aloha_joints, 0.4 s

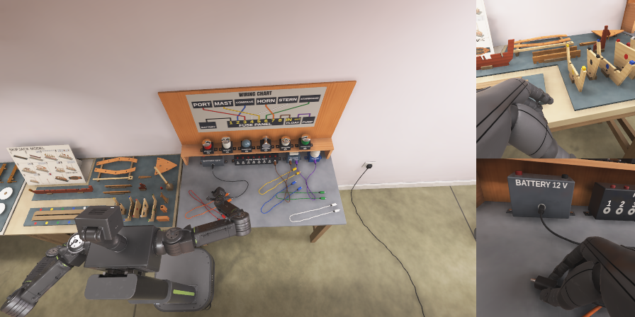R joints 63 76 -112 107 -21 -22 154, 457 -317 13, 23 53 -82, 92 -40 0, 3, tips 13 28 105, 13 52 106, 6 36 62, -8 34 56, -18 33 50. L joints 88 142 -133 123 135 -30 -47, 170 392 77, 10 -56 -82, -99 -17 0, 60, tips 13 11 103, 13 -88 104, 5 -37 63, -8 -34 55, -18 -32 50. Torso joints 753. Base. Camera -168 -559 1538, 50 5 -87, -1 -100 -6
[1.533, 2.480, -2.323, 2.140, 2.353, -0.523, -0.818, 0.75, 0.013, 0.011, 0.103, 0.013, -0.088, 0.104, 0.005, -0.037, 0.063, -0.008, -0.034, 0.055, -0.018, -0.032, 0.050, 1.102, 1.324, -1.957, 1.867, -0.363, -0.377, 2.682, 0.04, 0.013, 0.028, 0.105, 0.013, 0.052, 0.106, 0.006, 0.036, 0.062, -0.008, 0.034, 0.056, -0.018, 0.033, 0.050, 0.753, 0.000, 0.000, 0.000]

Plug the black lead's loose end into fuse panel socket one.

[1.533, 2.480, -2.323, 2.140, 2.353, -0.523, -0.818, 0.75, 0.013, 0.010, 0.103, 0.013, -0.089, 0.104, 0.005, -0.036, 0.063, -0.009, -0.034, 0.055, -0.018, -0.032, 0.050, 1.101, 1.323, -1.957, 1.866, -0.365, -0.377, 2.684, 0.00, 0.013, 0.037, 0.102, 0.014, 0.043, 0.102, 0.006, 0.036, 0.059, -0.008, 0.034, 0.053, -0.017, 0.033, 0.048, 0.753, 0.000, 0.000, 0.000]
